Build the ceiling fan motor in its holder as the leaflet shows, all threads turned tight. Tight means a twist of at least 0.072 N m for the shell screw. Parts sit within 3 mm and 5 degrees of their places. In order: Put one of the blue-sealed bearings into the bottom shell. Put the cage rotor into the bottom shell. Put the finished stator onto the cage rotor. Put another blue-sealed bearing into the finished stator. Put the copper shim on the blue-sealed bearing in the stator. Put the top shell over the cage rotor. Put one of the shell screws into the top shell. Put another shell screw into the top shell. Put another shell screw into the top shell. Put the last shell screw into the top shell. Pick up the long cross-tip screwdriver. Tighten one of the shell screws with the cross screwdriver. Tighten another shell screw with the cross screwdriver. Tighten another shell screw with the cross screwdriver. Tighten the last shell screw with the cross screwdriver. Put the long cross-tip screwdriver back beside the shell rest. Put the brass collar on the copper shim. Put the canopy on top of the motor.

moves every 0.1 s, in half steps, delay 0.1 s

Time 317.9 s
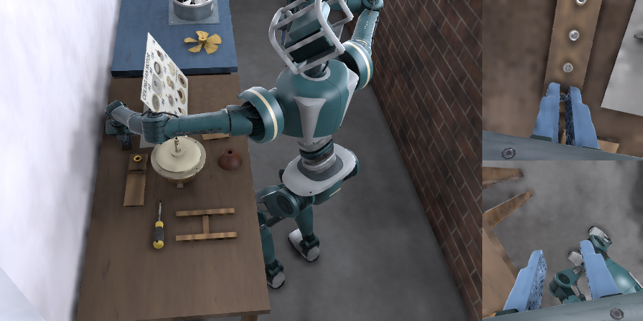C550 R558789665500600499600500495036e633736655 L392838559498598517600500510008e440753499

L501470496
L503456484
L508446470
L519450446
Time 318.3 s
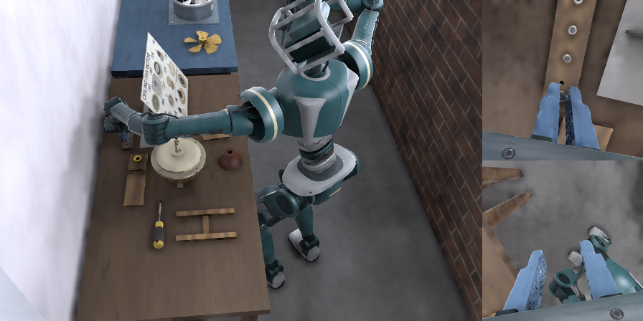C550 R558789665500600499600500495036e633736655 L392830557498598517600500510008e441751496

L531458423
L543460417
L554458425
L565454440
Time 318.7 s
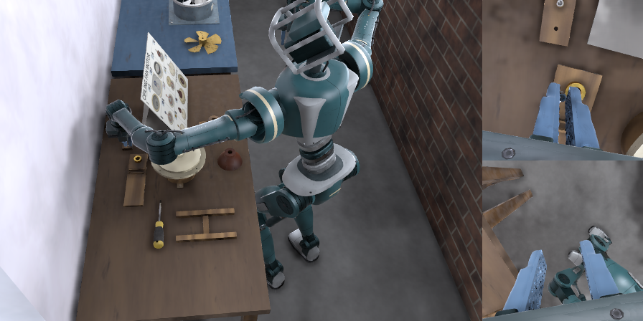C550 R558789665500600499600500495036e633736655 L399822543498598518600500510008e448750477

L574452456498502501500
L579454478498506501500
L579460497499512498500
L577470512499520498500e516512485
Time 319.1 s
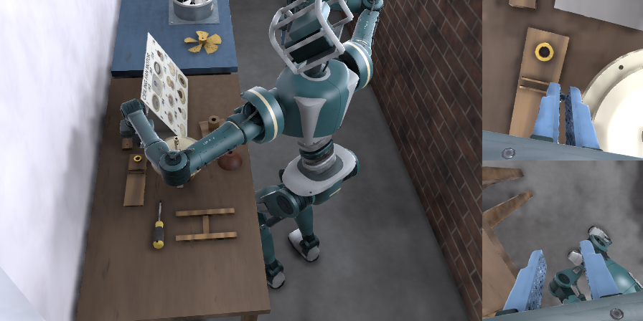C550 R558789665500600499600500495036e633736655 L417810533498598518600501507008e459755461

L573480519499528498500e508514493
L573488526500534500500e500504500
L569496527500536500500e497496503
L562500525499532498500
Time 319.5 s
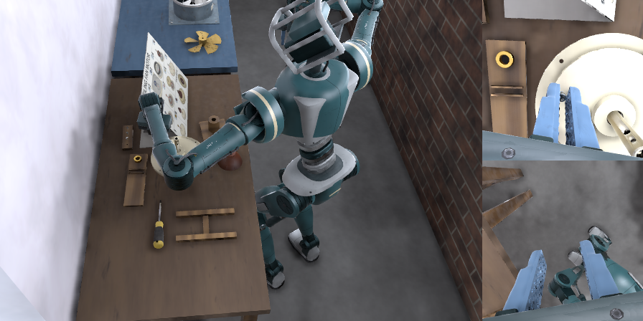C550 R558789665500600499600500495036e633736655 L433807538502598517599501485008e461757459

L557498522499530498500
L566500523500534500500
L574502523500538500500
L568502517500536500500
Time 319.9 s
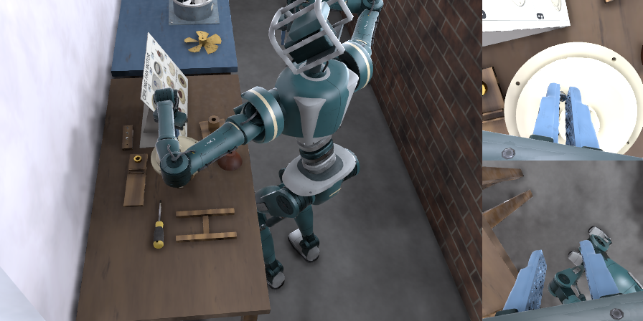C550 R558789665500600499600500495036e633736655 L447806544506599516592500460008e459755460

L555506510501530497500
L545516505501524497500
L536526501500520500500
L525530501500514500500
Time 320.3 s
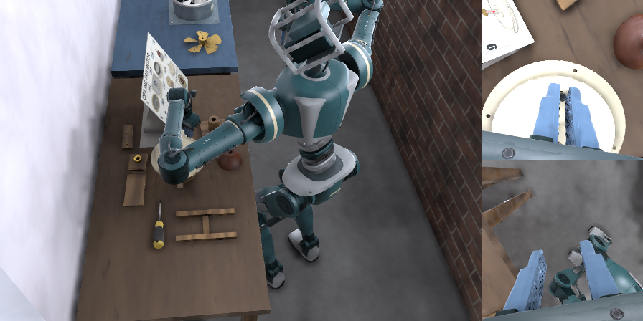C550 R558789665500600499600500495036e633736655 L459809546510598514581500441008e458754462

L513528500500508500500
L504516501
hold
L500500500
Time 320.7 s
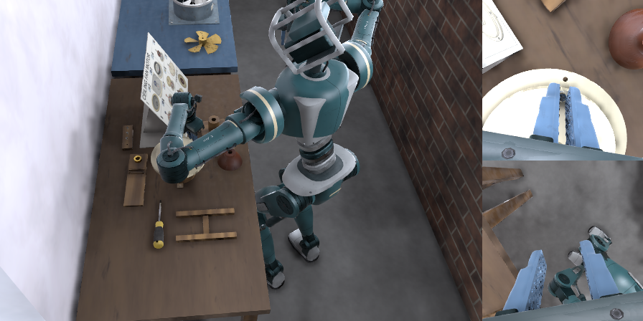C550 R558789665500600499600500495036e633736655 L462814546511598514577500437008e457754463

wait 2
L503502501
L506506505
L506506506
L506506505
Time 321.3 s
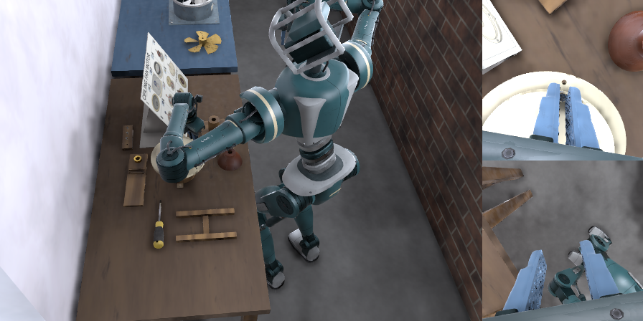C550 R558789665500600499600500495036e633736655 L462814546511598514578500437008e457754463

L506508505
L506508505
L503508503
L503510501
